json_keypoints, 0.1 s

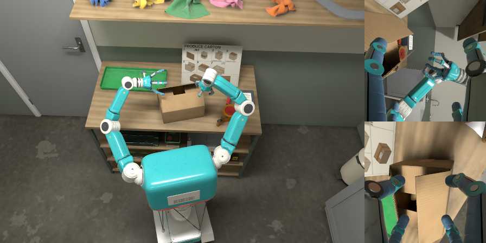R 451 -245 276, 35 1 -94, -67 71 -24, 77, tips 0 -45 123, 45 0 123, 0 45 123, -45 0 123. L 534 -5 307, 0 -98 -20, 71 -15 69, 126, tips 0 73 124, 73 0 123, 0 -72 124, -73 0 123. Base. Camera -605 119 1642, 53 -11 -84, -21 -98 0
{"right": {"points": [409.2, -245.6, 389.1, 483.1, -279.1, 288.1, 418.3, -210.2, 264.9], "thumb": [0.0, -45.4, 123.4], "index": [45.3, 0.0, 123.3], "middle": [0.0, 45.4, 123.1], "ring": [-45.1, 0.0, 123.1]}, "left": {"points": [534.9, 112.9, 331.5, 586.1, -15.3, 357.8, 482.7, 6.0, 256.8], "thumb": [0.0, 72.6, 123.5], "index": [72.9, 0.0, 123.3], "middle": [0.0, -72.3, 123.6], "ring": [-73.0, 0.0, 123.5]}, "base": [0.0, 0.0, 0.000]}

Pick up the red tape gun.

{"right": {"points": [409.4, -245.3, 387.6, 483.3, -279.2, 286.7, 418.2, -209.9, 263.3], "thumb": [0.0, -44.8, 123.2], "index": [45.4, 0.0, 123.3], "middle": [0.0, 46.1, 123.1], "ring": [-45.6, 0.0, 123.8]}, "left": {"points": [535.0, 113.0, 321.9, 586.2, -15.2, 348.2, 482.8, 6.0, 247.3], "thumb": [0.0, 72.5, 123.6], "index": [72.4, 0.0, 122.8], "middle": [0.0, -72.5, 123.6], "ring": [-72.9, 0.0, 123.5]}}
